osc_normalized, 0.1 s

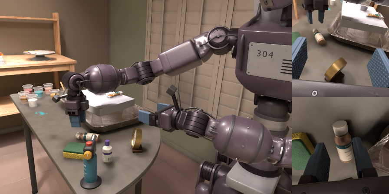R 633 -596 825, -4 7 -100, -87 -50 0, 38. L 536 -293 930, 0 -100 -7, -100 0 1, 94. Camera 1125 151 1222, -74 -60 -31, -64 77 5

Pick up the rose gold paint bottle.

[0.002, -0.007, -0.016, 0.000, 0.000, 0.000, 0.20, 0.000, 0.000, 0.000, 0.000, 0.000, 0.000, -1.00]
